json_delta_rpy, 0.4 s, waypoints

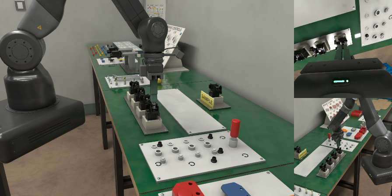R 291 -330 104, -9 -7 -99, -77 -63 12, 5. Base. Camera -393 -738 406, 79 50 -35, 54 -84 0

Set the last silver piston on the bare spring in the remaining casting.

{"arm": {"position": {"x": -0.2, "y": -0.2, "z": -6.9}, "rotation": {"roll": 0.9, "pitch": -1.2, "yaw": 0.0}, "grip": 0.00}, "base": {"forward": -0.1, "left": 0.0, "turn_left": 0.0}}
